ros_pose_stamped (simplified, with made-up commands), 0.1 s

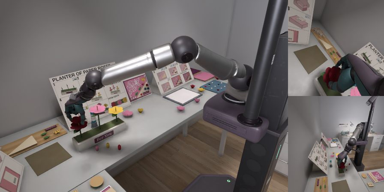R 495 611 156, 3 2 -100, 92 40 4, 32, tips 15 14 124, 15 78 125, 7 43 72, -10 41 64, -22 40 58. Base. Camera -281 906 645, 67 -60 -44, -68 -74 -2
pose: {position: {x: 0.4949, y: 0.6113, z: 0.1555}, orientation: {x: 0.548, y: 0.836, z: 0.017, w: 0.009}}
gripper: {position: 0.0319}
thumb: {thumb_x: 0.0146, thumb_y: 0.0137, thumb_z: 0.1245}
index: {index_x: 0.0146, index_y: 0.0778, index_z: 0.1255}
middle: {middle_x: 0.0066, middle_y: 0.0434, middle_z: 0.0721}
ring: {ring_x: -0.0097, ring_y: 0.0409, ring_z: 0.0637}
little: {little_x: -0.0215, little_y: 0.0397, little_z: 0.0579}
base: {forward: 0.0000, left: 0.0000, turn_left: 0.000}

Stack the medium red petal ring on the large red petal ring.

pose: {position: {x: 0.4953, y: 0.6116, z: 0.1423}, orientation: {x: 0.548, y: 0.836, z: 0.017, w: 0.009}}
gripper: {position: 0.0286}
thumb: {thumb_x: 0.0146, thumb_y: 0.0152, thumb_z: 0.1243}
index: {index_x: 0.0149, index_y: 0.0762, index_z: 0.1252}
middle: {middle_x: 0.0066, middle_y: 0.0433, middle_z: 0.0723}
ring: {ring_x: -0.0097, ring_y: 0.0410, ring_z: 0.0636}
little: {little_x: -0.0213, little_y: 0.0398, little_z: 0.0578}
base: {forward: -0.0002, left: 0.0001, turn_left: 0.000}
